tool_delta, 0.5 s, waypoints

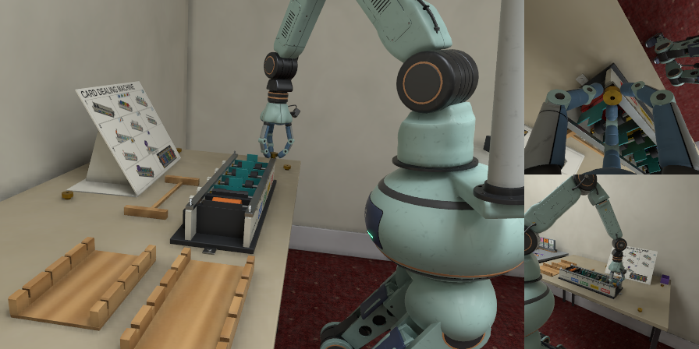R 52 266 1165, -1 100 1, 27 1 -96, 28, tips 0 -22 146, 20 11 147, -19 11 147. Base. Camera 368, 2 28 96, 100 -7 0

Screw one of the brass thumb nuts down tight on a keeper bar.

R500500500500500532477t500516493i479488489m522488489 B500500500
